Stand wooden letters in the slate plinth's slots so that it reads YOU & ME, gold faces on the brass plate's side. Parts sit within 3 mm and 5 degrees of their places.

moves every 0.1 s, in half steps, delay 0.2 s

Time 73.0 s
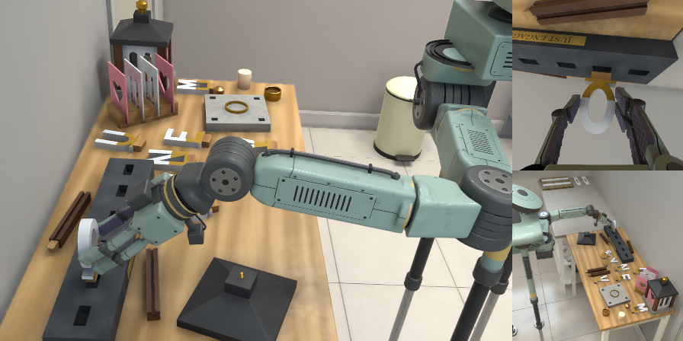C534 R453640404424565507501512401056e589609398

R500504500
R502508500
R502512500
R502512500
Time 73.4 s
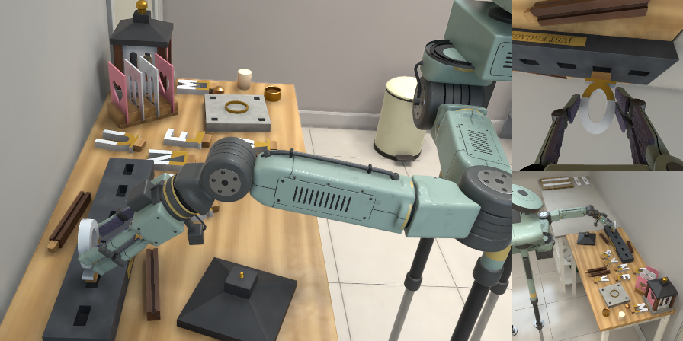C534 R453640404424565507501512401056e589609398

R500512500500500502500
R500512500
R500512500
R500512500
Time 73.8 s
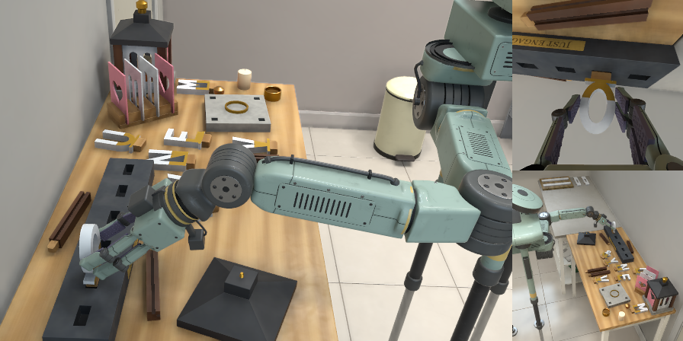C534 R453643404423564507501512401056e590611397

R500512500
R500512500
R500510500
R500510500
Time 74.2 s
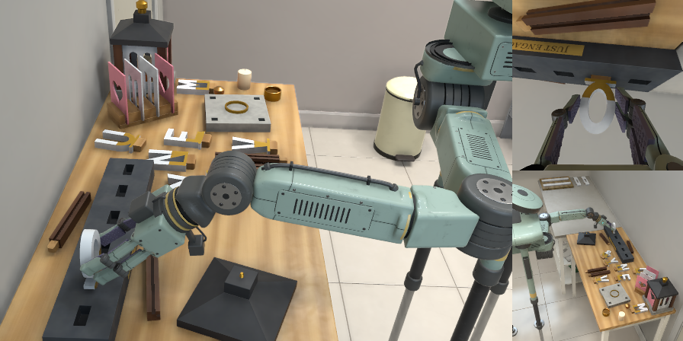C534 R453646404423564506501511401056e590613397

R500506500
hold
hold
R500502500500500500510
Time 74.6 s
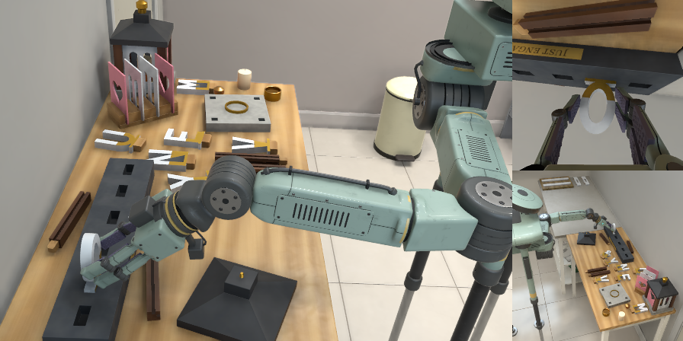C534 R453647404423564507501512401056e590614397

R500502500500500500507
hold
hold
R506494500e504490498
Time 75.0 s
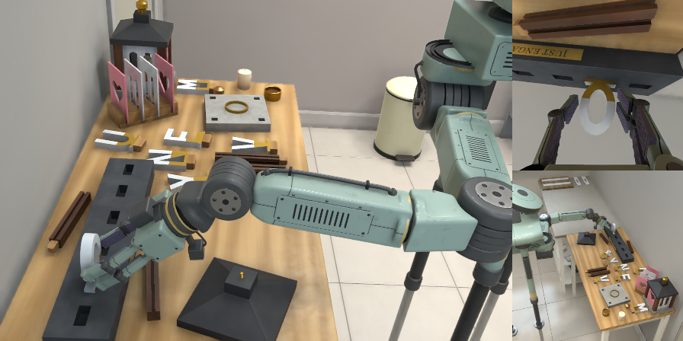C534 R453647404423564507501512401063e590614397

R516486498e516486498
R532472498500500498484
R552458496502500494500
R558454500502498490500
